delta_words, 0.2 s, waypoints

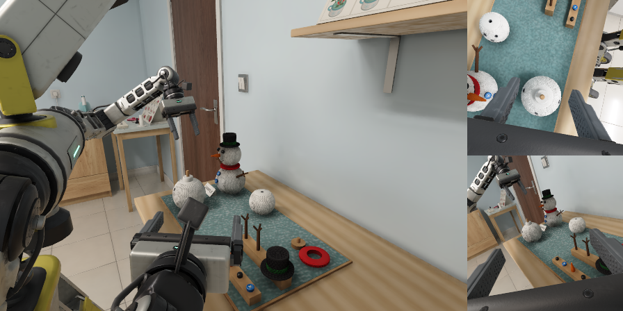R -61 229 369, 4 7 100, 100 5 -5, 110. L -162 215 898, 31 87 -39, -84 5 -54, 64. Base. Camera 498, -1 31 95, 100 2 0

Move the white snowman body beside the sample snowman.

R right 0 tipaway 0 L left 4 down 49 away 17 tipaway 5 cw 8 tipleft 5 B500500500
